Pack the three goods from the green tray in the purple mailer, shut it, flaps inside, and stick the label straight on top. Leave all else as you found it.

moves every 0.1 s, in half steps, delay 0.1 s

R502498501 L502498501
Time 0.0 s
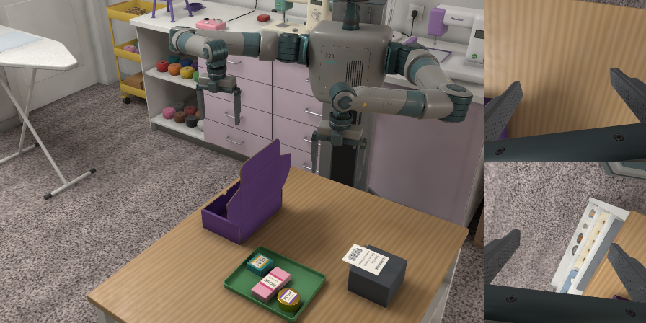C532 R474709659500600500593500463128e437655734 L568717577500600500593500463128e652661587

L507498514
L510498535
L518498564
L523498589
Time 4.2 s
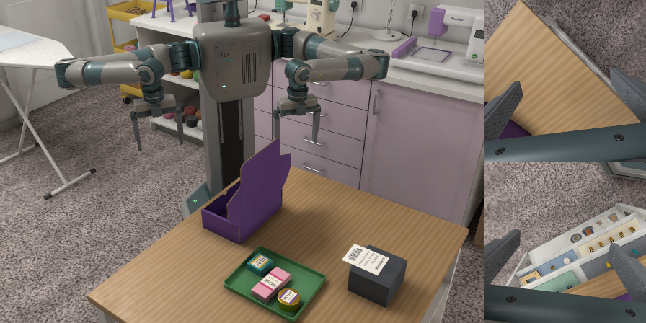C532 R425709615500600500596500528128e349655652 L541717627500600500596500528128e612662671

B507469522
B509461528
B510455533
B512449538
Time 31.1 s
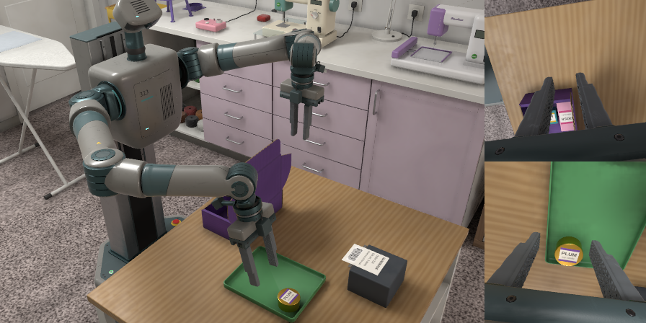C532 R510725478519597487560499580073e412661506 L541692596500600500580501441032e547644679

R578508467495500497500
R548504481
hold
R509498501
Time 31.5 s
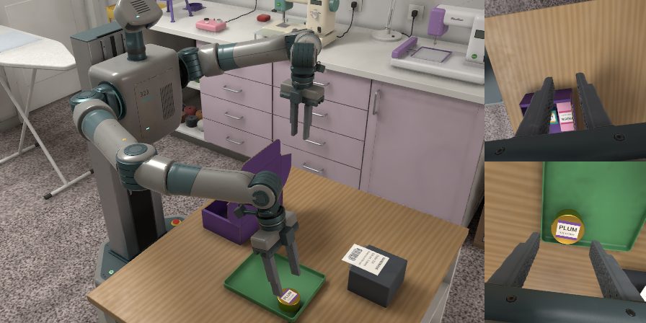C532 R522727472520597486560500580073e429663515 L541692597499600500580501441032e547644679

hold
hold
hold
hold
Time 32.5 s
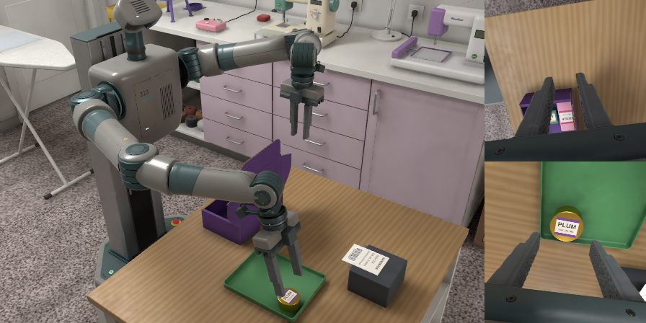C532 R523727472520597485560500580073e430664516 L541692597499600500580501441032e547644679

R498558503
R496558502
R498548503
R496532502
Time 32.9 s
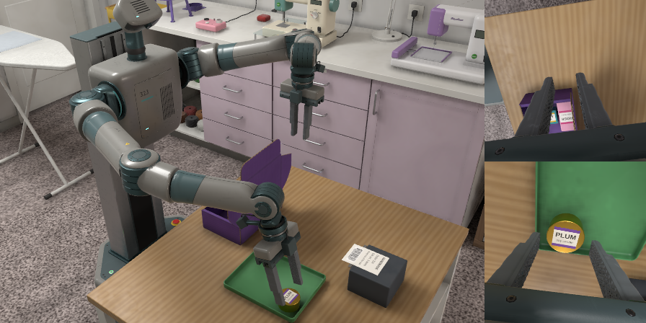C532 R523736472520597485560500580073e430668516 L541692597499600500580501441032e547644679

hold
hold
hold
R498498503500500500477
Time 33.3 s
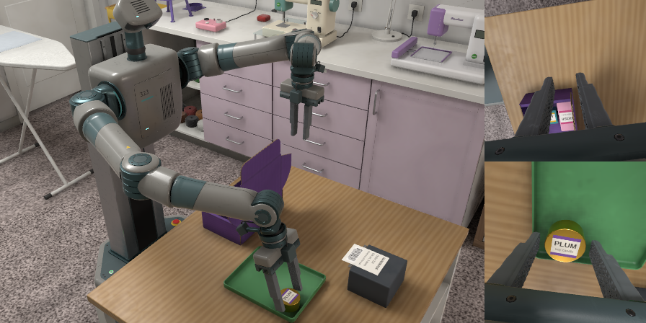C532 R523741472520597485560500580073e430671515 L541692597499600500580501441032e547644679

hold
hold
hold
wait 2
R498474503498500499490
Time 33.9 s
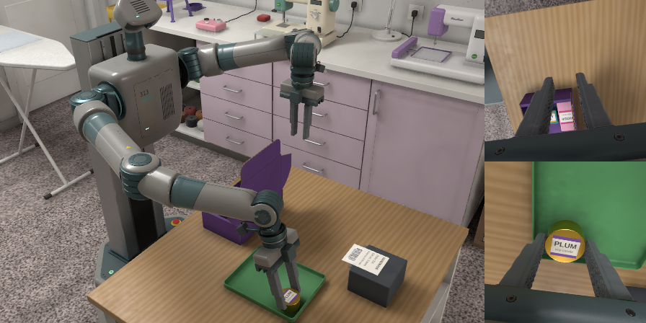C532 R523741472520597485560500580057e430671515 L541692597499600500580501441032e547644679

R498448503
R492412505
R481392511
R454400530
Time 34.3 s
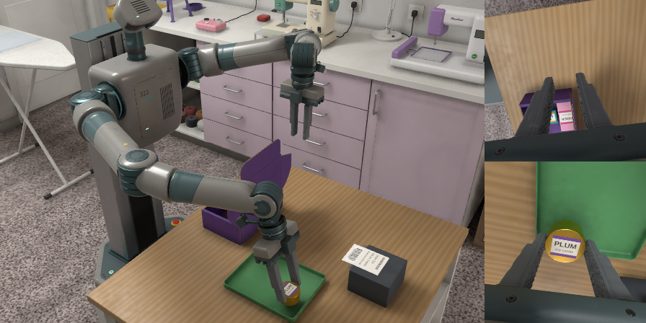C532 R523732473521597484560500580057e429667515 L541692596499600500580501441032e547644679

R427422550
R403450566
R387468575
R382476579
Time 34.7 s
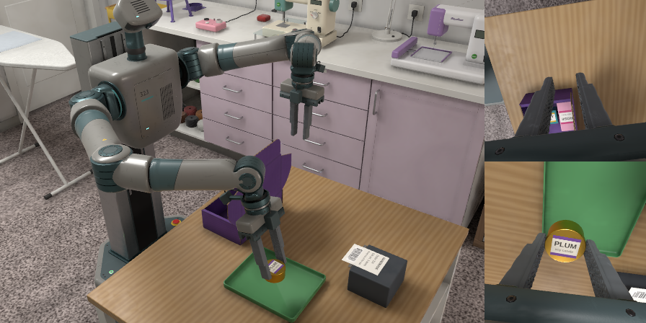C532 R512720480521596483560501580057e416660508 L541692597499600500580501441032e548644679

R380480582
R380480582e392486475
R380480582503500502500
R380482582
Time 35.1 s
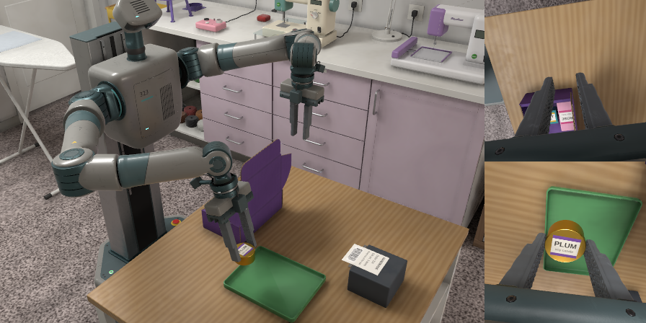C532 R493717492522596483560501580057e395658502 L541692596499600500580501441032e547644679

R380482582
R384484587
R390484593
R414486606e450490501
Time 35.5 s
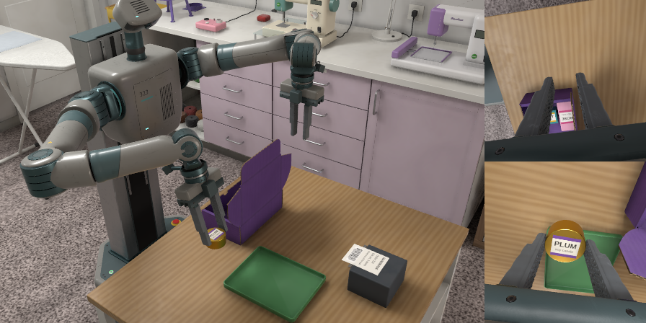C532 R474714505521596484560500580057e378656500 L541692596499600500580501441032e547644679

R443492621
R484500631
R521506633
R552512629
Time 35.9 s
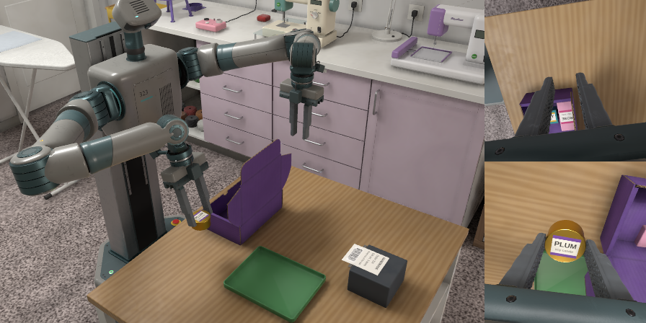C532 R466713524521596484560500580057e373655500 L540692596499600500580501441032e547645679

R570514624e633488515
R576516618e638488523
R575514613e633488529
R562512595
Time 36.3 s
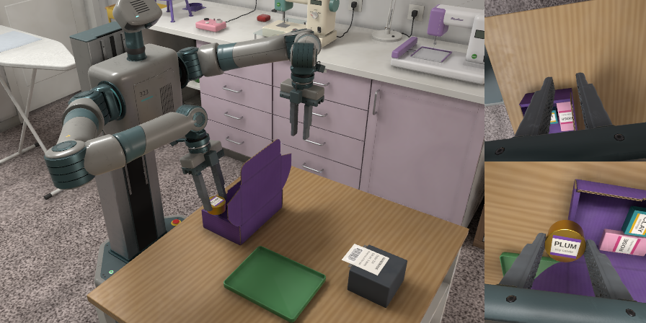C532 R476716543520597484560501580057e393653502 L541692596499600500580501441032e547644679

R547508574
R530504546
hold
hold
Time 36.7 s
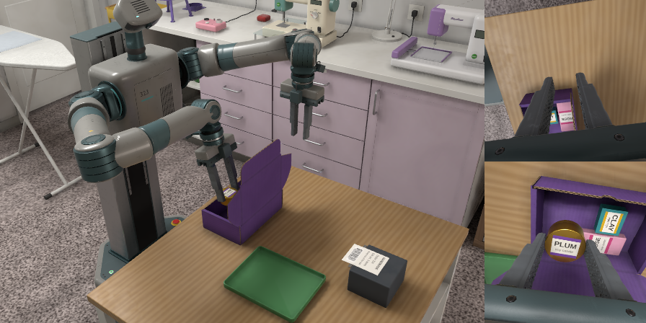C532 R484717554520597484560500580057e408651506 L541692597499600500580501441032e547644679

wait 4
R498498499
hold
hold
hold
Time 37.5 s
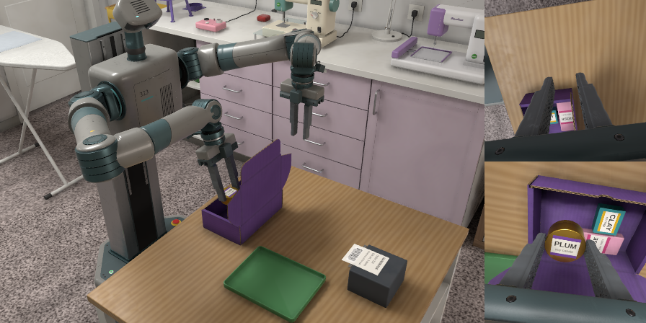C532 R485718555521597485560500580057e409652507 L541692597499600500580501441032e547644679

R497522501
R497546501
R497578501
R499592502
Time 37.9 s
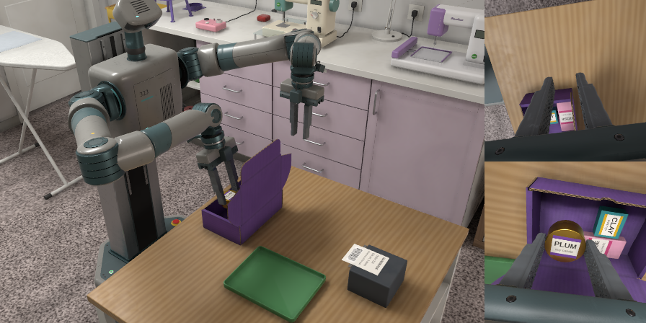C532 R485722554520597485560500580057e409653506 L541692597499600500580501441032e547644679

R499592502
R499580502
R503558499
R505542496
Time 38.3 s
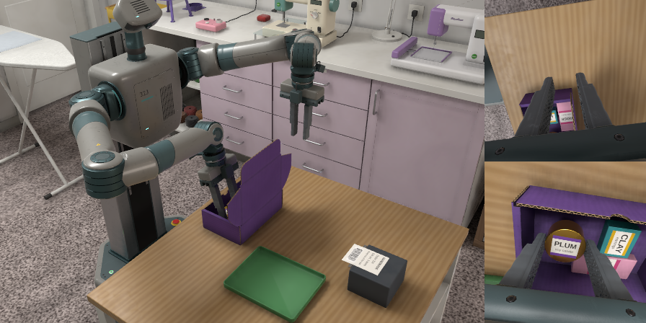C532 R485736554520597485560500580057e410663506 L541692597499600500580501441032e547644679

R505524496
R503510499500500500510
R500502500500500500508
Re502496501
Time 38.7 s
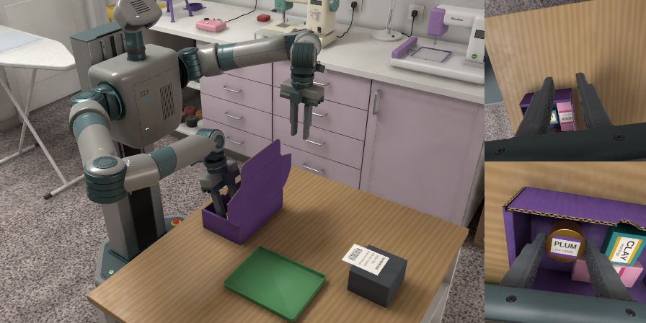C532 R485741554520597485560500580067e411667506 L541692597499600500580501441032e547644679

hold
R499498502
hold
hold
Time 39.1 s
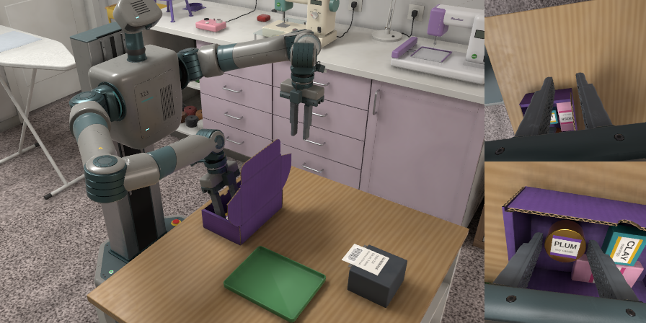C532 R485741554520597485560500580065e411666506 L541692597499600500580501441032e547645679

hold
R499474502 L485498486e494484484
R499448502 L474498466498502499500e486472470
R498412499 L459498445e480472446
R495392497500504500497 L451500432e475480429
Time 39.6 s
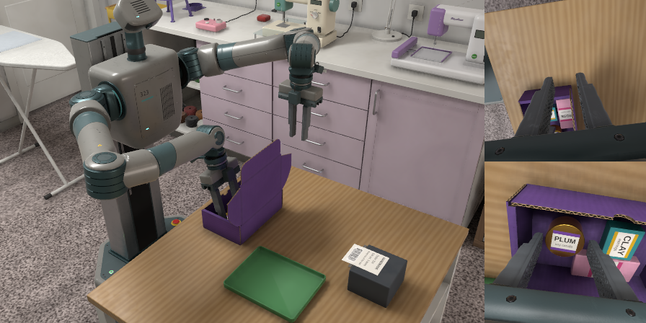C532 R486736554520597485560500580065e411664506 L539692594500600500580500440032e547643677

R491390485503518499500 L453498433
R483404475504530501500 L461498446
R478424464509542501497 L474498466
R476436460509546501494
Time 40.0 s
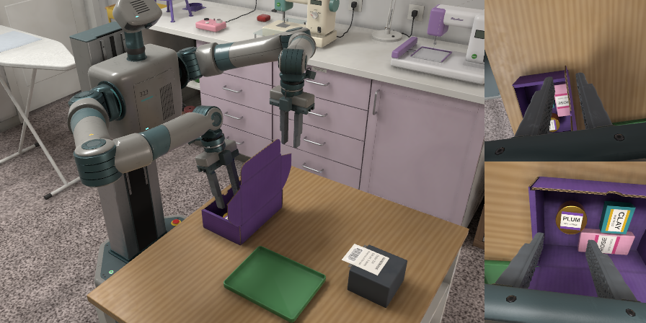C532 R484720551519597484568499573059e408654506 L532692583500600500580500440032e543640667

R475444458509548501500
R474448459508548503500
R476450460508548503500
R475452458509548501495
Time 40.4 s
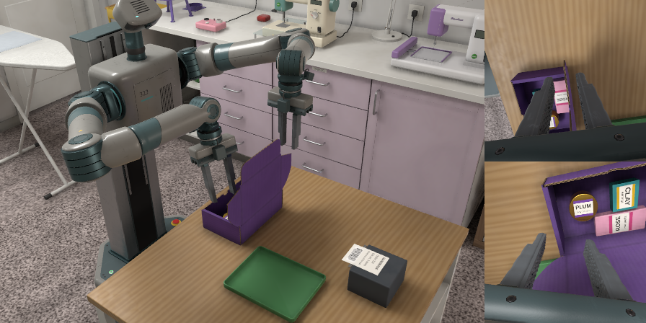C532 R480711544514598485585496553056e402650505 L531692582500600500580500440032e542640665

R475452458509548501500
R475450458509548501497
R476450460508548503500e474474500
R476450460508548503497
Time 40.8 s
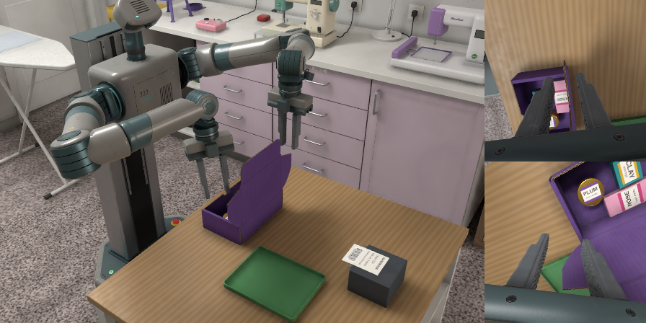C532 R476703537510599487596494528048e397647504 L531692582500600500580500440032e542640665

R476450460508548503500
R478452460509550501497
R486456462509550501500
R495462468509548501497
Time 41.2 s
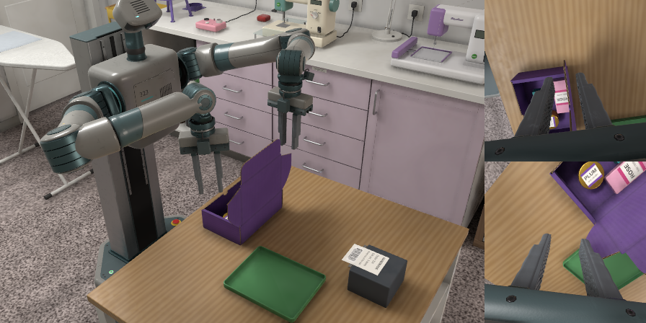C532 R473696530505599490600495500042e392643504 L531692582500600500580500440032e542640665

R507470474508548503500
R520478477506548502497
R533488483506548502500
R543494485507548500500
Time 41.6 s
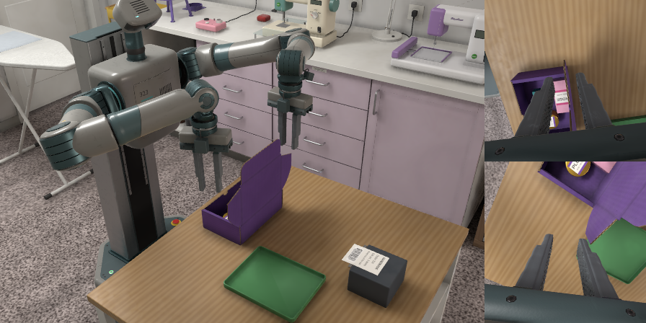C532 R474691525502600494596496473036e393641505 L531692582500600500580500440032e542640665

R551500491509548501500
R555504493509544501496
R550506497506538502500
R540504497504528501500
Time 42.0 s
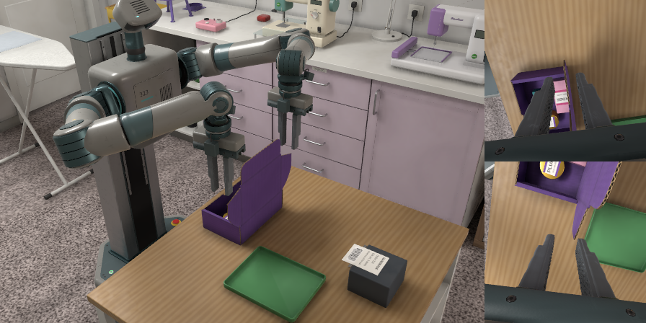C532 R482692523500600499586499449032e400641506 L531692582500600500580500440032e542640665

R524502499501518498500 L498498503
hold
hold
hold
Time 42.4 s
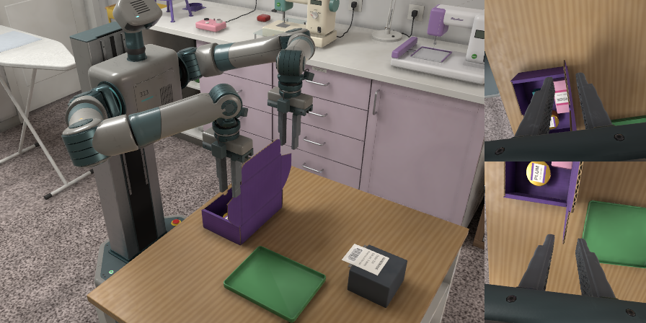C532 R486692523500600500580500440032e404641507 L531692582500600500580500440032e542640665

R499498502500500500500
hold
hold
R499498504 B500499500
R502498504e505494503 L501498503 B500498501
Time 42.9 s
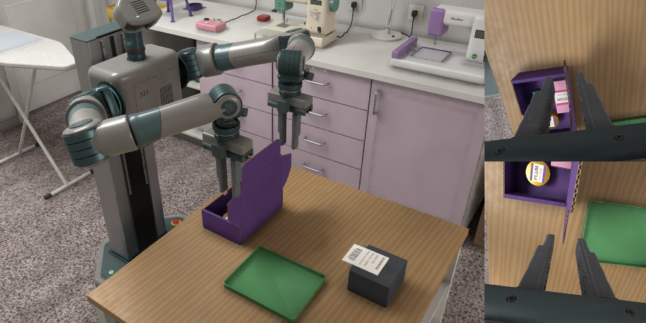C532 R487692522500600500580500440032e404641507 L531692582500600500580500440032e542640665

R502498504 L503498502 B499497501
R505498503 L508498503 B498496501
R506496506500502500500 L509498504501502498500 B497495502
R508496505 L511498505 B496494503
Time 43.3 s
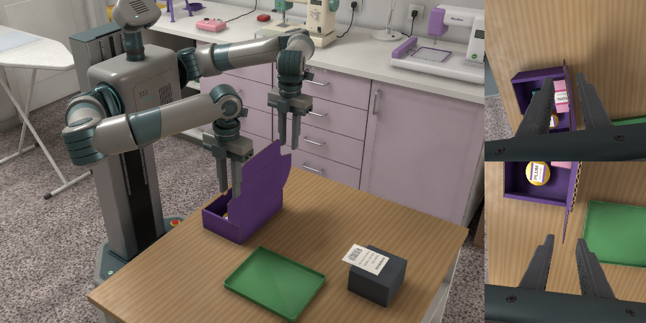C532 R486692522500600500580500440032e404640507 L531692582500600500580500440032e541640665

R512498508 L514498504 B495493503
R515498507 L516498505 B495491503
R516498508500502500500 L518498505500502500500 B495490503
R517498506 L521498504 B494489503
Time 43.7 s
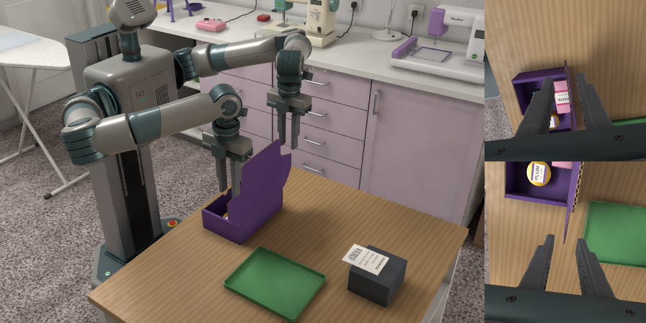C532 R486692523500600500580500440032e404640507 L530692582500600500580500440032e538640665

R519498508 L523498505 B494488504
R520498510498502499500 L524498506500502500500 B493487505
R521498511498502499500 L526498507 B493487505
R521498511 L529498507500502500500 B492487504
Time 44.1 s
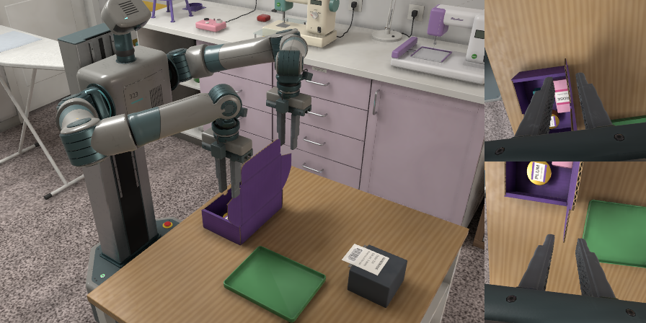C532 R486692522500600500580500440032e404639506 L530692582500600500580500440032e533640665

R524498511500504500500 L531498508498504499500 B492486504
R524498511 L531498508 B492485505
R524498511 L529498507 B492485506
R524498511500502500500 L530498505500502500500 B492485505
